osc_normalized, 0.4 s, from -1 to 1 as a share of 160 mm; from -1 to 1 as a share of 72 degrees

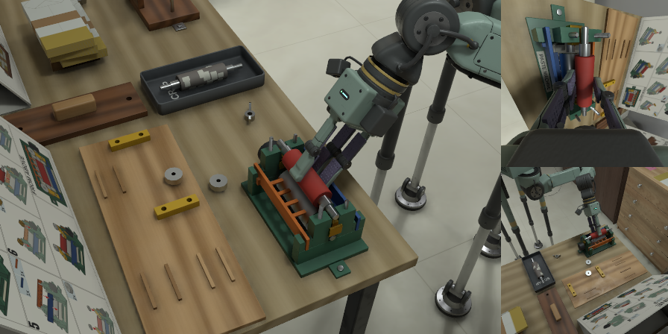R 693 2 877, 53 -23 -82, 75 -32 57, 29. Camera 1224 328 1514, -54 -44 -72, -65 76 2

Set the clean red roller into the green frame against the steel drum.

[0.000, 0.005, -0.051, 0.000, 0.000, 0.000, 0.66]
